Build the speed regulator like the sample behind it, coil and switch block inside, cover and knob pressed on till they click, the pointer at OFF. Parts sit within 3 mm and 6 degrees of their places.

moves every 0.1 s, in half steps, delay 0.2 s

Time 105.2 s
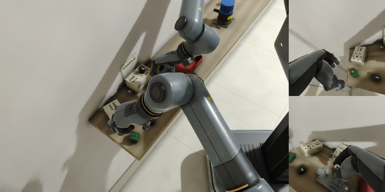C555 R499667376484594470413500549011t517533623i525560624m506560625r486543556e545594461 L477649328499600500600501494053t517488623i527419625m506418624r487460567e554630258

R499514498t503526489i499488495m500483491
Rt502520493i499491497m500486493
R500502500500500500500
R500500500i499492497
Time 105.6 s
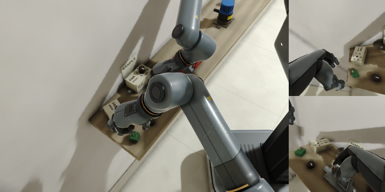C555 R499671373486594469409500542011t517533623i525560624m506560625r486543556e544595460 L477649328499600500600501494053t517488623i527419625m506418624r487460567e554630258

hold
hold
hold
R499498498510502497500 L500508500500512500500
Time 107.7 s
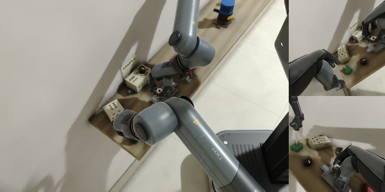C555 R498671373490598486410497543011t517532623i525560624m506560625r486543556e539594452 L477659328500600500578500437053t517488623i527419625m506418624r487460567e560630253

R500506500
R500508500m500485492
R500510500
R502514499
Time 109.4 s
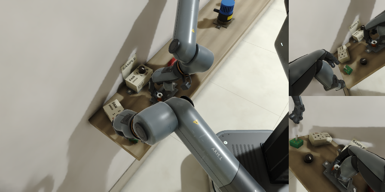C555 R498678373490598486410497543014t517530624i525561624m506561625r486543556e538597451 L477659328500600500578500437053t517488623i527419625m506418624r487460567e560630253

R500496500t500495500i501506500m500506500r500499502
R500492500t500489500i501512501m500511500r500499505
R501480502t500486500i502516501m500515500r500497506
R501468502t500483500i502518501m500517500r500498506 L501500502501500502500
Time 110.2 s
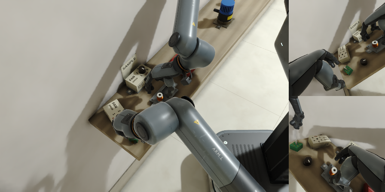C555 R499670375490599486409497542064t517507624i527588625m506587625r487540564e541592454 L476660330498600501580502440053t517488623i527419625m506418624r487460567e560632254

R537476580506476495500 L496530522504468512500
R541478589509470495500r500500501 L496530518504468512500
R542482591511468495500 L498528510505474509500
R541486589511468495500 L500524504503482505500
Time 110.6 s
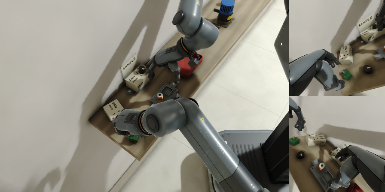C555 R505665389495599489404498527074t517501624i528592625m506592625r487540566e556586471 L474666334491599504591510460053t517488623i527419625m506418624r487460567e562640258

R542488586509468495500 L501512502500492504500
R539490585510472497500
R535492577508478498500 L501500502
R530492563507482496500 L500500500500500500500
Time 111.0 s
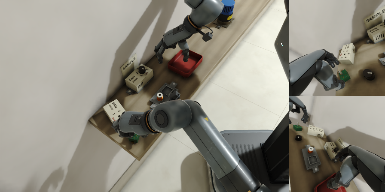C555 R513662406499600494400500505075t517501624i528592625m506592625r487540567e576582483 L474670335486599504595514471053t517488623i527419625m506418624r487460567e563644259

R521496545505488497500
R514498531504492498500
R506500517
hold
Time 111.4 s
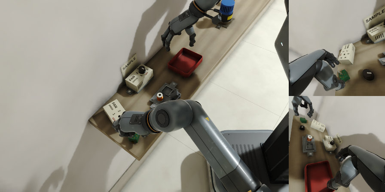C555 R520660420501600499400500491075t517501624i528592625m506592625r487540567e599581488 L474670336486599504595515471053t517488623i527419625m506418624r487460567e563644259

R500500500
hold
L500502500t500497500i500503500m500502500
L498510501t500495500i500505500m500505500
L498520501t500495500
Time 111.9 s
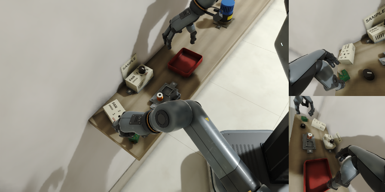C555 R521660422501600500401501490075t517501624i528592625m506592625r487540567e600581488 L474670335486599504595515471053t517488623i527419625m506418624r487460567e563644259

L498528501t500495500i500505500m500504500
L500528500t500496500i499506500m500504500
L500522500t500496500m500504500
L500516500t500496500i499506500m500504500
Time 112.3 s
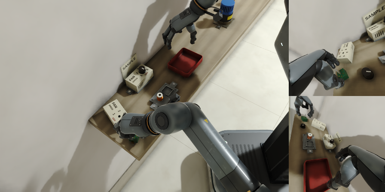C555 R521660422501600500401501490075t517501624i528592625m506592625r487540567e600581488 L474674336486599504595514471043t517483623i526424625m506423624r487460567e564645260

L500508500t500496500i499506500m500504500
Lt500496500i499506500m500504501
Lt500496500i499506500m500504501
Lt500499500i500502500m500505500
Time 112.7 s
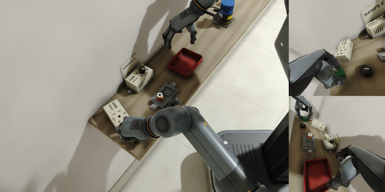C555 R521660422501600500401501490075t517501624i528592625m506592625r487540567e600581488 L474678336486599504595515471031t517478624i525432625m506429624r487460567e565647260

Lt500501500m500506500
Lm500506500
Lt501487497i499508498m500504498r500500499
Lt502473493i499514496m500508496r500500497
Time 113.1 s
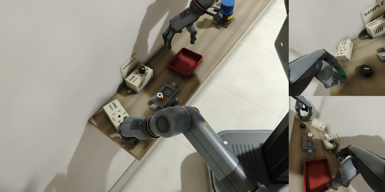C555 R521660422501600500401501490075t517501624i528592625m506592625r487540567e600581488 L474678336486599504595515471028t517479624i525434625m506434625r487460567e565647260

L500498500t503464488i499517494m500513493
L500494500t504467488r500500497
L502482504t504467488i498518494m500515494r500500497
L506472508497502499500r500500497
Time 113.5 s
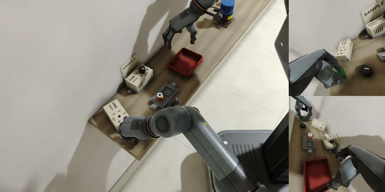C555 R521660422501600500401501490075t517501624i528592625m506592625r487540567e600581488 L474678336486599504595515471024t516476623i525436625m506434624r487460564e564647260

L517462525497506499500r500500497
L526454543497510499500e476486506
L537452560496512497500r500499497e469488514
L544454569496514497500e464490523
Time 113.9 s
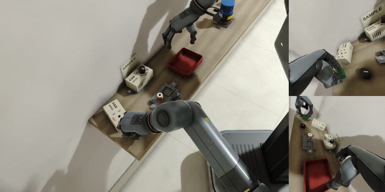C555 R521660422501600500401501490075t517501624i528592625m506592625r487540567e600581488 L476671339486599503594514468024t516475623i525436625m506434625r487460560e561644261

L548458576495518498500
L551464577494518496500t505468488i498519493r500499498
L552470579495518498500
L553478581495518498500
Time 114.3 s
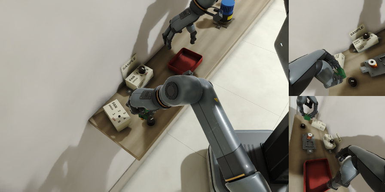C555 R521660422501600500401501490075t517501624i528592625m506592625r487540567e601582488 L485662353488599502590512458024t516475623i525436625m506434625r487459558e555643265

L551492582495518498500
L550504580495518498500
L544522568496516497500
L534540552497512499500
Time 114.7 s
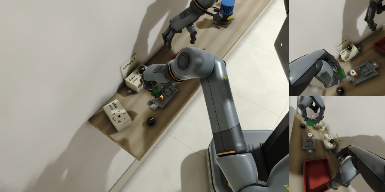C555 R521660422501600500401501490075t517501624i528592625m506592625r487540567e601582488 L497658372489599498583508445024t516475623i525436625m506434625r487458556e545643279

L522552534497510499500
L514556518497508499500
L506546508
L503532501500502500500
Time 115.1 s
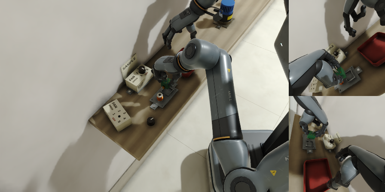C555 R521660422501600500401501490075t517501624i528592625m506592625r487540567e601582488 L504667382490599496578505437024t516475623i525436625m506434625r487458556e546647283

L500518500
hold
hold
hold
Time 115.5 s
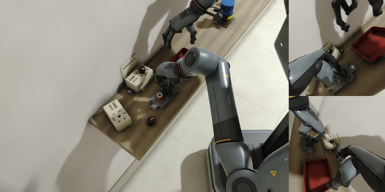C555 R521660422501600500401501490075t517501624i528592625m506592625r487540567e601582488 L504673383490599496577505436024t516475623i525436625m506434625r487458556e547648283

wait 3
L496500500504498500500e500496496
L494502501506498499500
L496504500504498498500
L498504501
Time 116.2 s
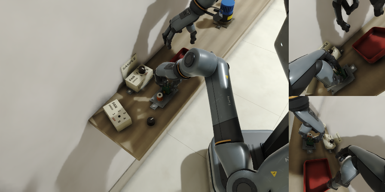C555 R521660422501600500401501490075t517501624i528592625m506592625r487540567e601582488 L504673383490599498577506437024t516475623i525436625m506434625r487458556e547648283

L501504502
L501506502
hold
L499502503
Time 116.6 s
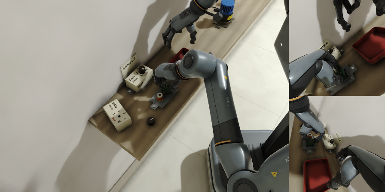C555 R521660422501600500401501490075t517501624i528592625m506592625r487540567e601582488 L503675384491600499578506437024t516475623i525436625m506434625r487458556e548649282

L500500504
L500500504
L499502503503500501500
L500504500507500501500
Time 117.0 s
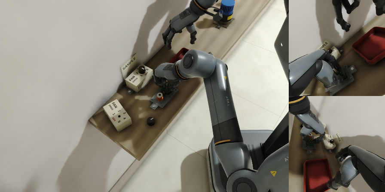C555 R521660422501600500401501490075t517501624i528592625m506592625r487540567e601582488 L503675384491600499578506437024t516475623i525436625m506434625r487458556e547649283

L500504496512500501500
L499504494514500502500
L499506494514500502500
L500506496512500501500
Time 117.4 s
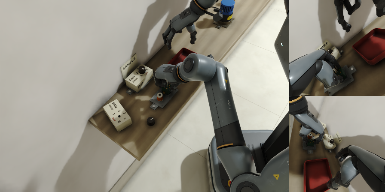C555 R521660422501600500401501490075t517501624i528592625m506592625r487540567e600582488 L503676384490599505578511438024t517476623i525436625m506435624r487458556e549650281

L501504497
L500502500503500501500
hold
L500500500
